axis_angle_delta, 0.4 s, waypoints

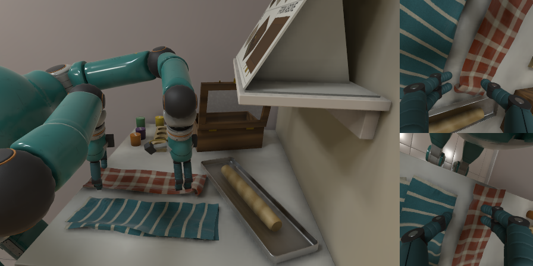R 290 38 895, -16 31 -94, -38 86 35, 52, tips 0 -35 145, 12 34 146, -12 34 147. L 496 78 893, -9 32 -94, -40 86 32, 52, tips 0 35 145, 12 -34 147, -12 -34 147. Base. Camera 648 -545 1269, -15 92 -37, 99 16 2

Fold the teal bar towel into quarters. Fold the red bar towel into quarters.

right position: 4.2 -1.7 0.2; rotation: -0.14 -0.28 0.95 32.4; gripper: 5.3; thumb: 0.0 -0.1 0.0; index: 0.0 0.0 0.0; middle: 0.0 0.1 0.0
left position: -3.3 1.7 0.3; rotation: -0.19 -0.20 0.96 31.4; gripper: 5.3; thumb: 0.0 0.0 0.0; index: 0.0 0.0 0.0; middle: 0.0 0.0 0.0
base: 0.0 0.0 0.0
